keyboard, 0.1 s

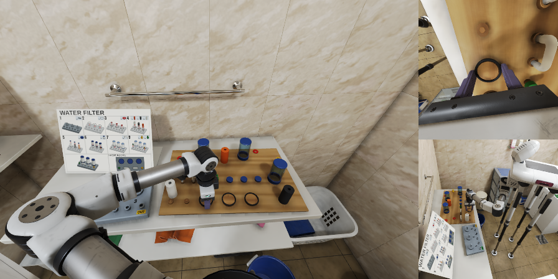R -13 586 349, 0 100 0, -14 0 99, 56. Base. Head 20 39. Camera 1432, 0 63 78, 100 0 0

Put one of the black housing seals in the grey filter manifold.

> r5 x7
